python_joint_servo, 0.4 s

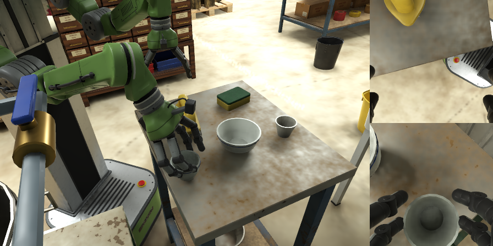R joints -2 -30 84 56 151 98 -123, 572 -179 860, 47 3 -88, 8 -100 0, 50, tips 18 -34 146, 18 32 146, -18 39 147, -18 -41 146. L joints -11 -52 94 78 109 165 147, 369 125 895, 2 -7 -100, -88 -48 2, 126, tips 18 74 147, 18 -74 147, -18 -74 147, -18 74 147. Torso joints 642. Camera 755 -563 1284, -35 72 -60, 92 38 -8
right.servo_j([-0.027, -0.524, 1.470, 0.971, 2.641, 1.710, -2.144])
right.gripper.move(0.050)
right.move_thumb(0.018, -0.034, 0.146)
right.move_index(0.018, 0.032, 0.146)
right.move_middle(-0.018, 0.039, 0.147)
right.move_ring(-0.018, -0.041, 0.146)
left.servo_j([-0.194, -0.911, 1.647, 1.360, 1.897, 2.880, 2.557])
left.gripper.move(0.126)
left.move_thumb(0.018, 0.074, 0.147)
left.move_index(0.018, -0.074, 0.147)
left.move_middle(-0.018, -0.074, 0.147)
left.move_ring(-0.018, 0.074, 0.147)
torso.move(0.642)

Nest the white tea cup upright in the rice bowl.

right.servo_j([-0.062, -0.446, 1.527, 0.917, 2.588, 1.820, -2.186])
right.gripper.move(0.058)
right.move_thumb(0.018, -0.037, 0.146)
right.move_index(0.018, 0.037, 0.146)
right.move_middle(-0.018, 0.036, 0.147)
right.move_ring(-0.018, -0.035, 0.147)
left.servo_j([-0.194, -0.911, 1.646, 1.359, 1.898, 2.880, 2.557])
